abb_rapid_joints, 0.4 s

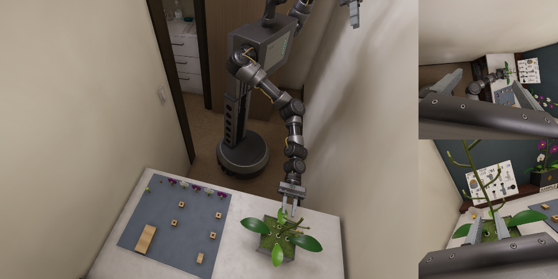R joints 61 -15 82 73 3 4 -60, 672 -621 232, 44 -88 -17, -90 -44 -4, 27. L joints 166 2 -112 87 -48 40 -152, 459 -56 731, 56 -31 -77, 8 -90 43, 110. Torso joints 867. Base. Camera 656 -996 1096, -46 39 -80, 70 71 -6
T_ROB_R: MoveAbsJ [60.5,-14.7,82.4,72.8,3.2,3.9,-59.7], vmax, fine, tool0;
T_ROB_R: g_MoveTo 27.1;
T_ROB_L: MoveAbsJ [165.7,2.1,-111.9,86.8,-48.3,40.4,-152.3], vmax, fine, tool0;
T_ROB_L: g_MoveTo 110.0;
Set_torso [866.7];
Set_base [0.0,0.0,0.0];

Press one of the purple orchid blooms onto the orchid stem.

T_ROB_R: MoveAbsJ [53.9,-18.5,84.9,96.2,-5.5,-17.7,-54.3], vmax, fine, tool0;
T_ROB_L: MoveAbsJ [165.7,2.1,-112.0,86.7,-48.3,40.4,-152.4], vmax, fine, tool0;
